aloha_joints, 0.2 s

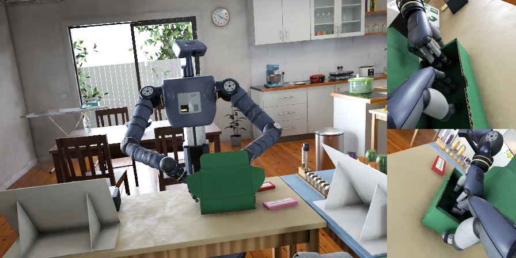R joints 46 18 -66 73 86 -55 -60, 501 37 39, 2 16 -99, -6 99 16, 26, tips 15 25 124, 24 66 125, 7 66 124, -10 40 57, -22 39 55. L joints 30 40 -51 91 72 -52 -41, 492 144 17, 3 -2 -100, -36 93 -3, 26, tips 16 -30 123, 24 -71 125, 6 -70 125, -10 -41 65, -21 -39 60. Torso joints 752. Base. Camera 1850 113 659, -98 -6 -21, -4 99 -9
[0.530, 0.698, -0.887, 1.582, 1.256, -0.911, -0.717, 0.27, 0.016, -0.030, 0.123, 0.024, -0.071, 0.125, 0.006, -0.070, 0.125, -0.010, -0.041, 0.065, -0.021, -0.039, 0.060, 0.803, 0.319, -1.144, 1.274, 1.510, -0.954, -1.055, 0.27, 0.015, 0.025, 0.124, 0.024, 0.066, 0.125, 0.007, 0.066, 0.124, -0.010, 0.040, 0.057, -0.022, 0.039, 0.055, 0.752, 0.000, 0.000, 0.000]

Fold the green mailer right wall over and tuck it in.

[0.528, 0.684, -0.907, 1.535, 1.241, -0.917, -0.739, 0.39, 0.013, -0.017, 0.125, 0.025, -0.071, 0.126, 0.006, -0.070, 0.125, -0.010, -0.041, 0.065, -0.021, -0.039, 0.059, 0.802, 0.293, -1.149, 1.204, 1.527, -0.973, -1.084, 0.27, 0.015, 0.026, 0.124, 0.024, 0.067, 0.125, 0.007, 0.067, 0.125, -0.010, 0.041, 0.069, -0.021, 0.039, 0.057, 0.750, 0.000, 0.000, 0.000]
